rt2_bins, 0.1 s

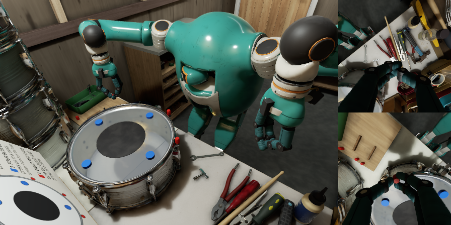R 408 -239 958, 1 0 -100, -64 77 -1, 1, tips 0 -10 145, 12 11 146, -12 6 146. L 370 349 1028, 1 1 -100, 61 80 1, 0, tips 0 -1 139, 12 7 141, -12 0 145. Base. Camera 718 385 1378, -55 -54 -64, -65 75 -7

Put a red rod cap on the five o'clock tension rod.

0 117 145 127 128 128 120 255 128 128 128 128 128 128 128 128 128 128 128 128 128 128 128 255 128 128 128 128 128 128 128 128 128 128 128 128
